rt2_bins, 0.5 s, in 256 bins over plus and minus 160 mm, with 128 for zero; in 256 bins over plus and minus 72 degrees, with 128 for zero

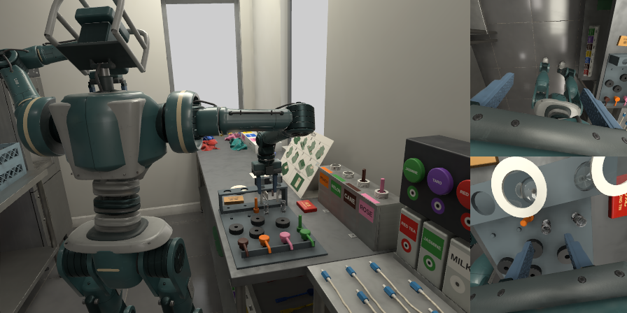R 326 -446 117, 0 -1 -100, 26 -97 0, 52. L 322 144 487, 0 0 -100, 0 -100 0, 110. Base. Camera -817 -430 595, 96 9 -28, 8 -100 -5

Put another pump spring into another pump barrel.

0 129 132 117 128 128 128 135 128 128 128 128 128 128 0 128 128 128
